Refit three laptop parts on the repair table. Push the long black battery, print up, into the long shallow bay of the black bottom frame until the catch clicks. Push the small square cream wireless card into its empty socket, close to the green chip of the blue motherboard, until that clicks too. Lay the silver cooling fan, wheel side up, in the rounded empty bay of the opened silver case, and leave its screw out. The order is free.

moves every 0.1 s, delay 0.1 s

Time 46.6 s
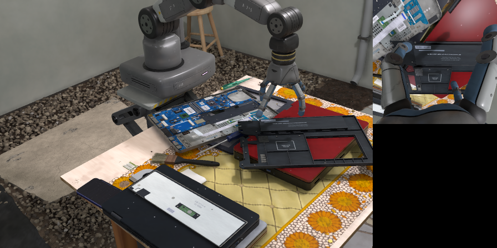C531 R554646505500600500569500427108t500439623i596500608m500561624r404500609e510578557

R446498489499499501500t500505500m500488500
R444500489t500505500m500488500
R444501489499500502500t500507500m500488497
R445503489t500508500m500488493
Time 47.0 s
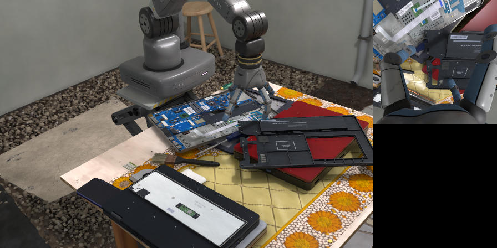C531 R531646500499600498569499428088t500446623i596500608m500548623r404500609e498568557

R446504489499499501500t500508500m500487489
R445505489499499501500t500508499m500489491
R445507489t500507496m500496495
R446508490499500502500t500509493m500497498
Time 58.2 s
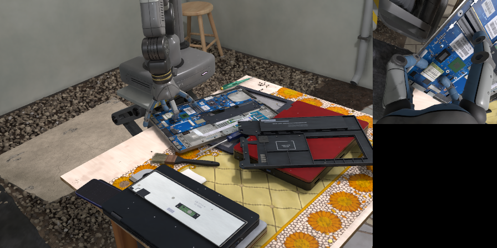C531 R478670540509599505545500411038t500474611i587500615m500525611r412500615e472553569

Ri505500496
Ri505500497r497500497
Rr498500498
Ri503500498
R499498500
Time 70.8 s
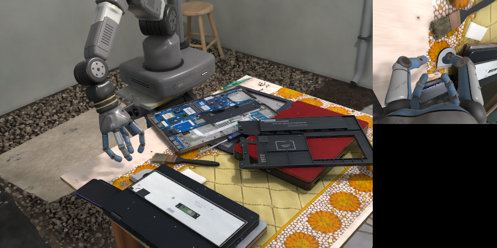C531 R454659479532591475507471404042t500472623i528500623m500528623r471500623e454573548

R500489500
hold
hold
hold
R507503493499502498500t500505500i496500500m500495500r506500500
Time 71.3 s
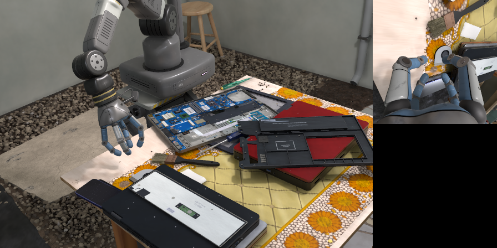C531 R454656479532591475507471404042t500472623i528500623m500528623r471500623e455571550

R515507485497504496500
R520510481496505496500t500505500i495500500r506500500
R521511480495505496500t500504500i495500500m500496500r504500500
R516513484496504496500t500509497i489500496m500488496r513500495
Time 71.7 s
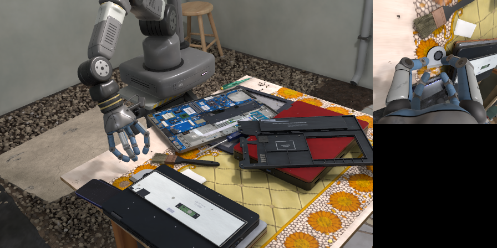C531 R460659473535589470501468405033t500476623i524500623m500524623r477500624e456574547

R510515491t500501500i498500500m500498500r501500500
R505513496
R502510498t500497501
R500508500
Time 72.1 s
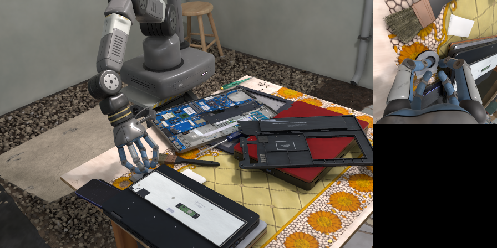C531 R465665468537587466497465406025t500480623i519500622m500519622r481500623e458579543

R499506501
R499504501
Rt500498501r499500500
hold
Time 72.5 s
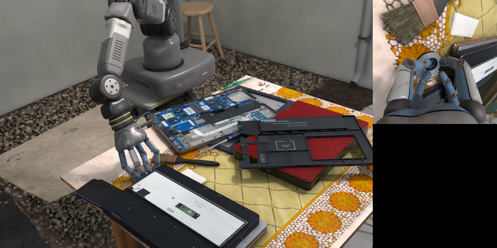C531 R465667467536587466497465407026t500481622i521500623m500520623r481500623e458581542

Rt500497502
R500502502t500496502r497500501
R500503503t500495502
R498504504r496500501
R495504507t500494503r496500502
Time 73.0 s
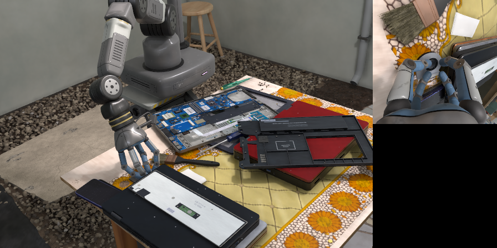C531 R465668468536587466497464407024t500482622i521500623m500520623r481500622e458581542

R492503510t500492503r495500502
R490503511
R488503512t500490503r494500502
R487503514t500490504r493500503
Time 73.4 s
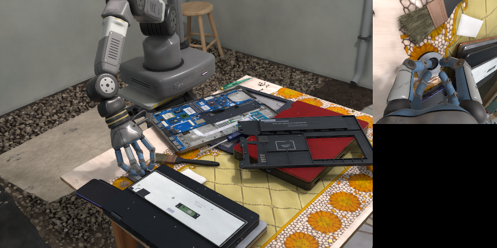C531 R462668471537587466497464407024t500483622i521500623m500520623r482500622e456579544

R488503514t500489504
R488503513t500489504r492500503
R488504513t500489503
R489504513t500488503
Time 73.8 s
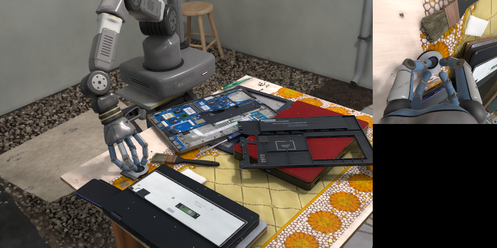C531 R457667476537586466497464407025t500482622i521500623m500520623r481500623e453576546

R490504512t500488504r492500503
Rt500488504
R497504504t500488504r491500503
Rt500488504
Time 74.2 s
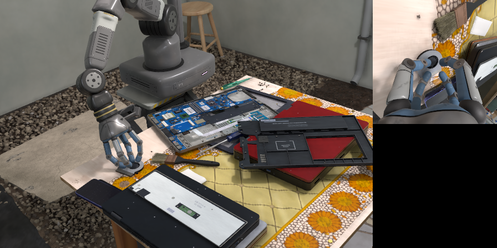C531 R454667479537586466496464407026t500481622i521500623m500520623r480500623e451575548

Rt500487504r491500503
hold
R500501501r490500503
R500497501t500486504
R500495501
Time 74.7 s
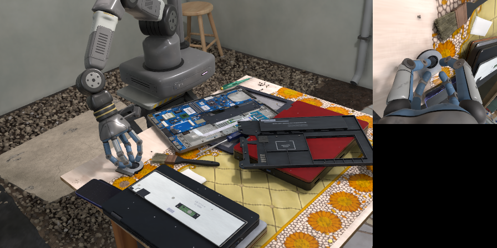C531 R454667480537587466497465407028t500479623i521500623m500520623r479500623e451575548

R500494502
Rt500495501r499500500
Rt500502499r506500498
Rt500509498r507500498
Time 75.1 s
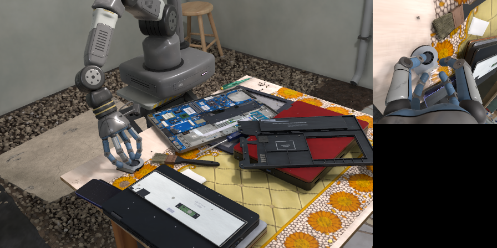C531 R453665480537587466497465406039t500468626i521500623m500520623r471500626e451573549

Rt500510497r506500498
R500498500t500500498i507500500m500508500r496500499
R502494498500499500500t500485498i519500500m500520500r483500499
R505491497500498499500t500472499i530500500m500530500r471500499
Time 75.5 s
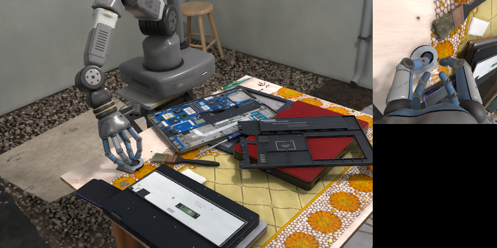C531 R454665480537587466497465406032t500476624i522500623m500522623r477500623e451573549

R507489497499497499500t500469500i534500500m500533500r467500500
R507489496499497499500t500478500
R506489496499497499500
R506489496499497499500
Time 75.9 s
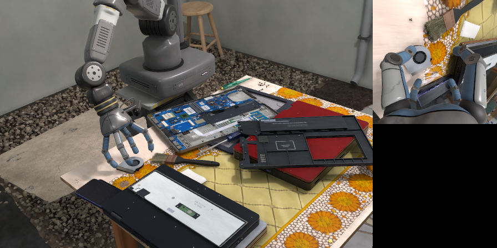C531 R456661478539586467500464407098t500443624i555500624m500555624r445500624e453573549

R507488497499497499500
R507489497499497499500
R506490497499497500500
R505491497500498500500
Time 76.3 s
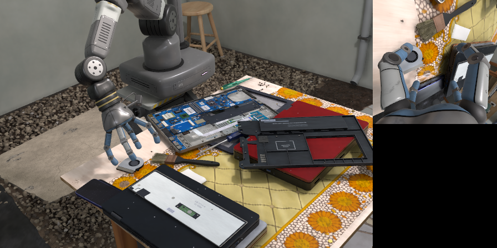C531 R459657477542585468504463407107t500440623i560500623m500560623r440500623e454572549

R502494498500499499500
R500498500
hold
hold
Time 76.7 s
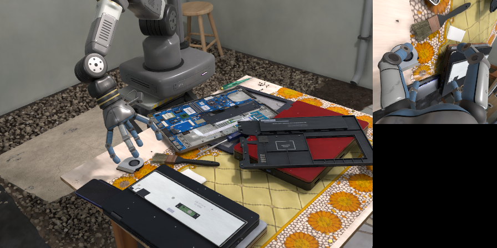C531 R461654476543585469506463407107t500440623i560500623m500560623r440500623e454572549

R500506505500497500500
R500513509500494500500
R500516508
R500516504
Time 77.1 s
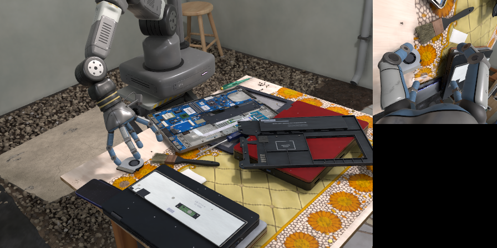C531 R461658477544585470510463408107t500440623i561500623m500560623r440500623e454573549

R500515502
R500513501
R500507501
hold
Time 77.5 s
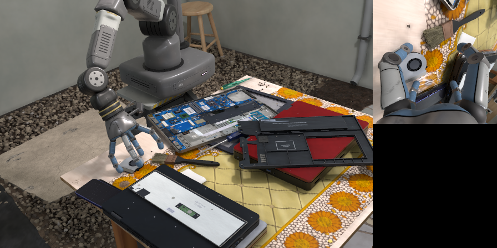C531 R461665478544585471510463408107t500440623i561500623m500560623r440500623e453576547

hold
R499501501t500507500i494500500m500494500r505500500
R498502502t500513500i488500500m500488500r511500500
R498503502i488500500m500488500r512500500
R499502502i488500500m500488500r512500500
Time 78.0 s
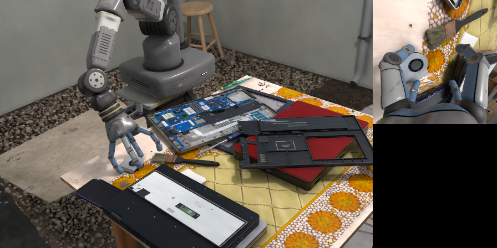C531 R460665479544585471511463408095t500446623i555500623m500555623r444500623e453576547

R499502502t500505500i488500500m500488500r499500500
R498502503t500505500i488500500m500488500
R498503503t500508500i488500500m500488500
R497504503t500510500i490500500m500495500
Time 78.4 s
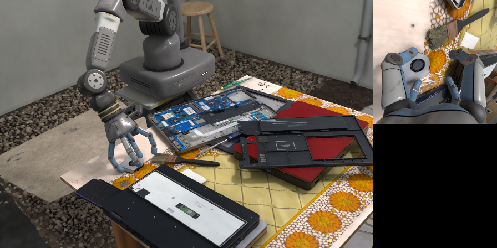C531 R460665479544585470511462408077t500450623i541500623m500541623r447500623e452576547

Rt500511500i495500500m500495500
Rt500512500i496500500m500496500
Rt500502500i499500500m500499500r503500501
Rt500507498i490500497m500490497r513500500
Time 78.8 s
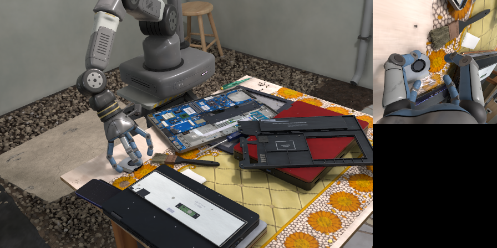C531 R459665480544585470511462408063t500457623i533500623m500533623r446500622e452576547

Rt500514497i481500493m500482494r524500499
Rt500519495i476500490m500477490r531500496
Rt500519496i483500493m500484493
Ri493500497m500493497r529500497
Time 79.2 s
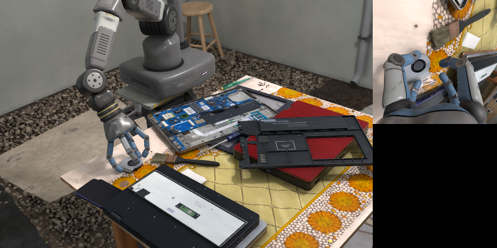C531 R459666480544585470511462408047t500457623i516500618m500518618r448500622e452576547

Ri499500501m500499501
R500503500
R500498500
R500492500
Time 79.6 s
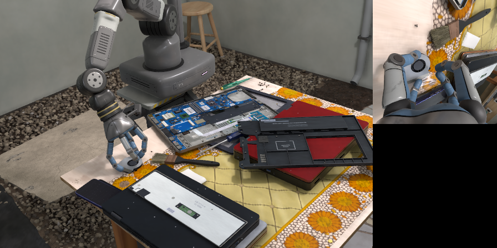C531 R459665480543585470511462408041t500457623i510500616m500511616r449500622e452576547

R500487500
R500484501
R500485501
R500488501
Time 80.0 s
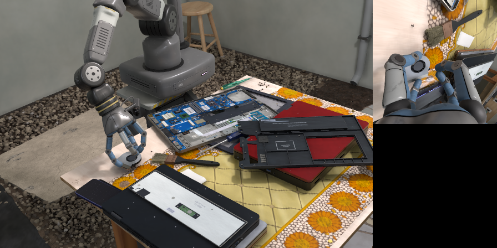C531 R459660480544585471510463408038t500459623i510500616m500511616r448500623e452573549

R500492501
hold
hold
R500499501500499501500
